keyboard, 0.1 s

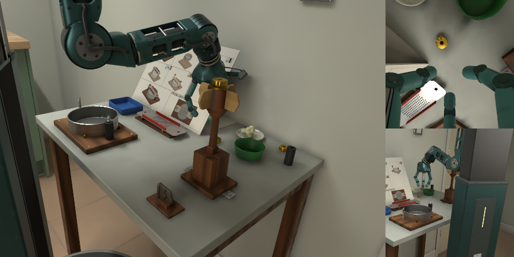R 61 307 778, 0 100 0, -52 0 -86, 45, tips 0 -31 152, 26 15 153, -27 15 153. Base. Camera 411, 3 42 91, 100 -7 0

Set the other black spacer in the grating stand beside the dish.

> d14 f1 s5 e2
